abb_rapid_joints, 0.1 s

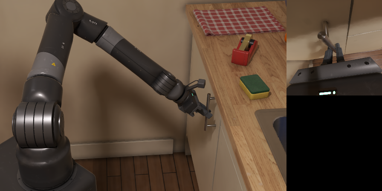R joints -42 70 -59 115 -34 -19 102, 667 -152 223, 55 -50 -67, -67 -74 0, 13. Camera -480 -830 1260, 61 53 -59, 65 -76 -1
MoveAbsJ [-41.6,70.4,-59.0,114.9,-33.8,-19.0,102.1], vmax, fine, tool0;
g_MoveTo 13.2;

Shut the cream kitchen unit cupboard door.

MoveAbsJ [-40.9,70.9,-59.2,114.4,-33.8,-20.2,101.6], vmax, fine, tool0;
g_MoveTo 26.8;
